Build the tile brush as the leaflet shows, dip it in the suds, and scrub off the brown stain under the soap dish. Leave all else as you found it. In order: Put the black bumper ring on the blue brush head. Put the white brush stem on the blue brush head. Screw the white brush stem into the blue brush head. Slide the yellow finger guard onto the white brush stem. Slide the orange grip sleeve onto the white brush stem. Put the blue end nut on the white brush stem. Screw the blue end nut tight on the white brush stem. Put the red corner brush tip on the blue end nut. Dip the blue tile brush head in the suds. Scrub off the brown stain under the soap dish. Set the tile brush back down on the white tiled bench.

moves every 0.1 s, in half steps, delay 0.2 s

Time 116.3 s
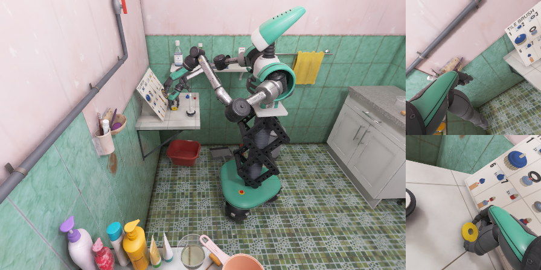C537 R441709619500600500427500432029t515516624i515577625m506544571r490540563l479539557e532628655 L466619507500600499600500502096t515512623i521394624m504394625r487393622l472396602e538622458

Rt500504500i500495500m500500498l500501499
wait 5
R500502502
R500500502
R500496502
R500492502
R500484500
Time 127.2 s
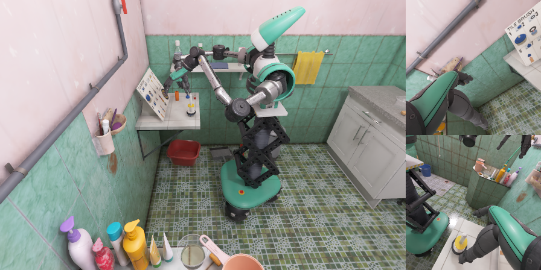C537 R472657598534594502503501400096t515490623i524604625m506606625r490540566l478539559e528609654 L466619506500600499600500502096t515512623i521394624m504394625r487393622l472396602e538622458

R455528602504552516500t500512500i500490499m500488500
R452542613505560515500t500512500i500490500m500488500e550506556
R452546613506562517500t500506500i500487500m500488500e546504551
R451544611508562519500t500506500i500489500m500488500e545504545
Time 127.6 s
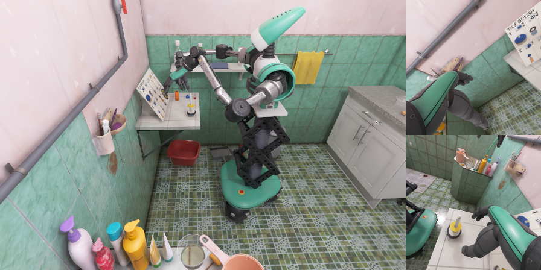C537 R462662619523597492465501406064t515509624i523588625m506589625r490540566l478539559e536610664 L466619507500600499600500502096t515512623i521394624m504394625r487393622l472396602e538622458

R451546611510562516500t500504500i500495500m500495500e541508536
R451546610512562516500i500497500m500495500e529510526
R450548608513562513500m500498500e522508517
R452548603515560513500t501513498i500492499m500492498r500500498l501500498e512506510
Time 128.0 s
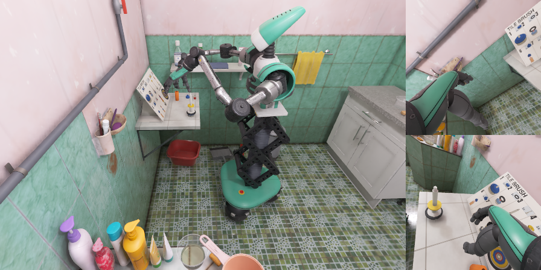C537 R452671638510599491432501426051t515514624i523580625m506581625r490540566l478539559e544611672 L466619507500600499600500502096t515512623i521394624m504394625r487393622l472396602e538622458

R454548596515556511500t500503500i500498500m500498500r500501500l501500500e504506501
R466550569512542508500t500499500i500501500m500501500r500500501
R480548539510526506500r500500501l500500501
R491534516505512503500
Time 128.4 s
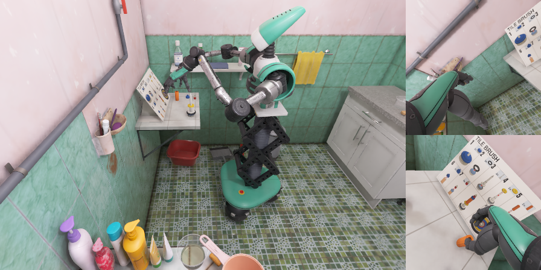C537 R443680657502600498410500456043t515519624i523576625m506577625r490540566l479539559e545613672 L466619507500600499600500502096t515512623i521394624m504394625r487393622l472396602e538622458

Ri500501500
hold
R500498498
hold
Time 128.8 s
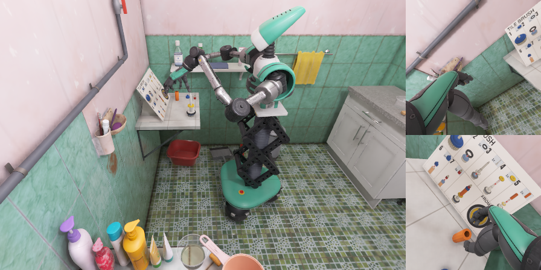C537 R442685660500600499408500461048t515516624i524578625m506578625r490540566l479539559e544614672 L466619507500600499600500502096t515512623i521394624m504394625r487393622l472396602e538622458

hold
R498516502
R499532504
R500542502
R500538502
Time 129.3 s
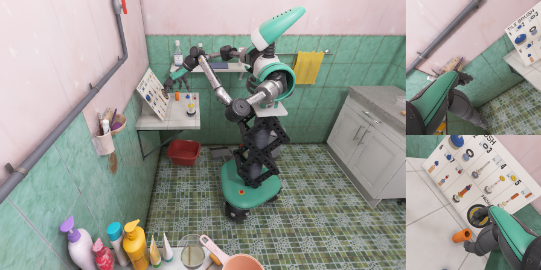C537 R441688660500600500408500461048t515516624i524578625m506578625r490540566l479539559e543616671 L466619507500600499600500502096t515512623i521394624m504394625r487393622l472396602e538622458

R500530502
R500520500
R502512500
hold
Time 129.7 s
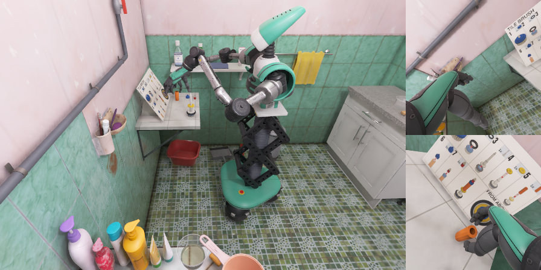C537 R441694660500600499408500461048t515516624i524578625m506578625r490540566l479539559e542619669 L466619507500600499600500502096t515512623i521394624m504394625r487393622l472396602e538622458

hold
R500500500502500500500
hold
hold
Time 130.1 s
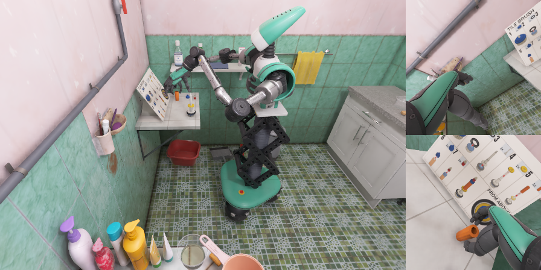C537 R442695660500600500408500461048t515516624i524578625m506578625r490540566l479539559e542619669 L466619507500600499600500502096t515512623i521394624m504394625r487393622l472396602e538622458

hold
Rt500506500i500495500m500495500
Rt500511500i500489500m500489500
Rt500504500i500499500m500499500
Rt501517496i499492498m500493498r500500498l500500498
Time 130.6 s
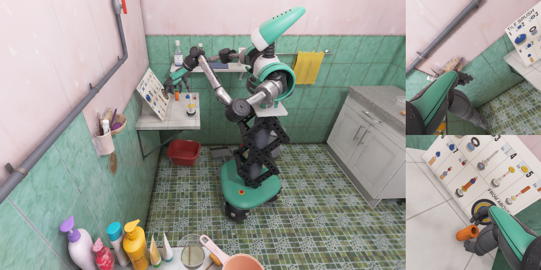C537 R441695660500600500408500461038t515520624i524573625m506574625r490540566l479539559e542619669 L466619507500600499600500502096t515512623i521394624m504394625r487393622l472396602e538622458

Rt500501500i500497500m500497500r499500500l501500500
Rt499501501i500497501m500496501r500500501l500500501
Rt500503500i500499500m500499500r500500501l500500501
Rt502522493i499491497m500491496r500501498l500500498
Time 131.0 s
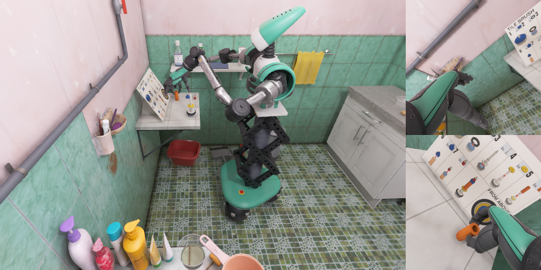C537 R441695660500600500408500461029t515525624i523569626m506569625r490540566l479539560e542619669 L466619507500600499600500502096t515512623i521394624m504394625r487393622l472396602e538622458

Rt504536484i498483494m499484493r500500497
Rt503530487i498485495m499486494r500500497l501501497
Rt503528489i498483495m499484494r500500497l501501497
Rt502526491i498484496m500485495r500500497
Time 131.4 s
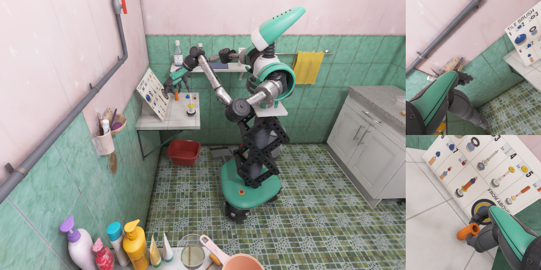C537 R441695660500600500408500461023t516531623i523569625m505568624r490540563l479540557e542619669 L466619507500600499600500502096t515512623i521394624m504394625r487393622l472396602e538622458

Rt502523492i499485496m500487496r500500497l500500498
Rt501519493i499490497m501491497r500500497l500500498
Rt501514496i499493498m501494498l500500498
R502496500t500507498i499497499m501497499r500501497l500501498
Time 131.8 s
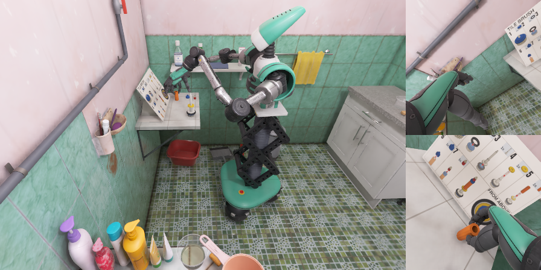C537 R441695660500600500408500461023t515529623i524568625m506567624r490540560l479540554e542619669 L466619507500600499600500502096t515512623i521394624m504394625r487393622l472396602e538622458

R503480495t500505499m500498500l500501498
R506460488500498500500r500501498
R513442468500484500500t501510497i499495499m500495498r500501499l500501499e516470517
R527434447500468500500t501515496i499493498m500493497e521468520
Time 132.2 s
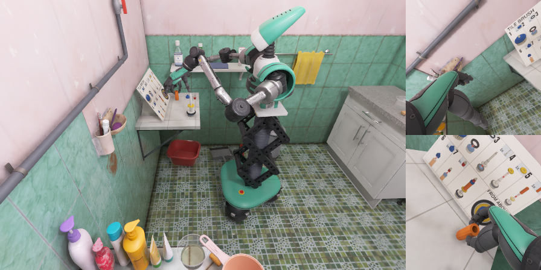C537 R442690659500600500408500460025t515528624i524568625m506568625r490541557l478541552e543617671 L466619507500600499600500502096t515512623i521394624m504394625r487393622l472396602e538622458

R539432426498458500500t501516495i499492498m500492497r500501499e525472521
R545432416498452500500t502518495i499491498m500491497r499501499e522476517
R547432409500450498500t502519494i499491498
R549432407500448498500i498490498m500490497
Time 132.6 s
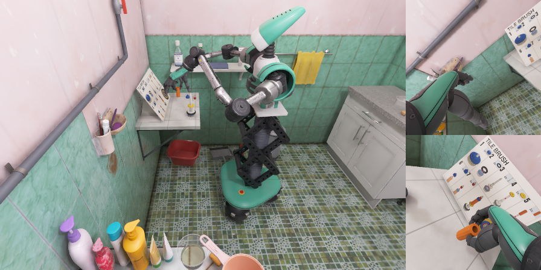C537 R449678646499600500421500438024t515529624i524568625m506568624r490542556l478542551e548612675 L466619507500600499600500502096t515512623i521394624m504394625r487393622l472396602e538622458

R549432407500448498500m499491497
R547432407498448498500t502517495i498491498
R547432407498450498500t502516496m500492498
R548432405498450498500t502514496i499492498m500493498e483476487
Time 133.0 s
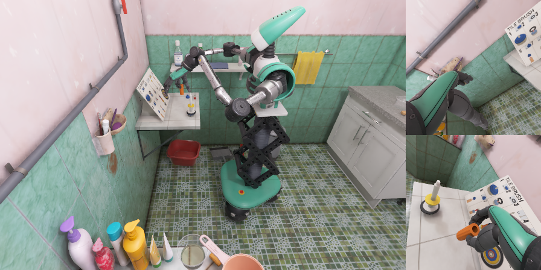C537 R459665628500600501448500415024t515529624i523568625m506568625r489542556l478542551e549608675 L466619507500600499600500502096t515512623i521394624m504394625r487393622l472396602e538622458

R548430405500448498500t501513496i499493498m500494498
R547432407500448498500t501511497i499495499m500495498
R546436412500452498500t501510498
R542446421498458498500t500509498m501496499
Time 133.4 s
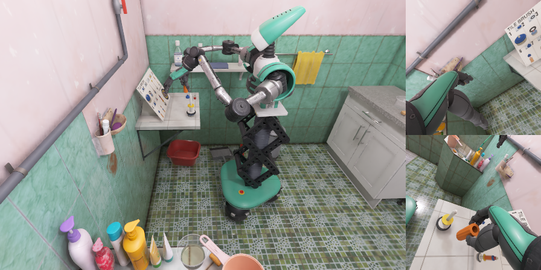C537 R470650608500600501485501401024t515528624i523568625m506568625r489542556l478542551e545604672 L466619507500600499600500502096t515512623i521394624m504394625r487393622l472396602e538622458

R531470440498468498500
R521494458500480498500m500496499
R510504479t501509498i500496499
R505502493t501508498
